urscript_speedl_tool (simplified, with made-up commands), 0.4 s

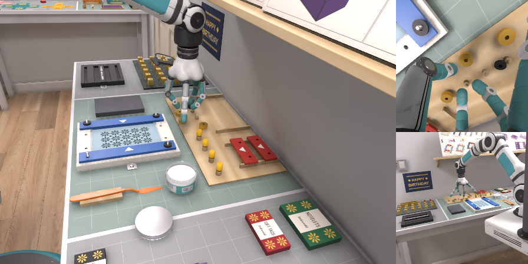R -13 411 787, 0 100 0, 95 0 31, 32, tips 0 -24 146, 113 -36 129, 14 19 147, -14 20 146, -112 -37 129. Base. Camera 462, 3 55 84, 100 -6 0

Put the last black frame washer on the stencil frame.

speedl(in_tool([0.128, 0.076, 0.022, -0.01, -0.01, -0.09]), a=5)
rq_move(204)
set_thumb([0.000, 0.000, 0.000])
set_index([0.000, 0.000, 0.000])
set_middle([0.000, 0.000, 0.000])
set_ring([0.000, 0.000, 0.000])
set_little([0.000, 0.000, 0.000])
set_base([0.000, 0.000, 0.000])
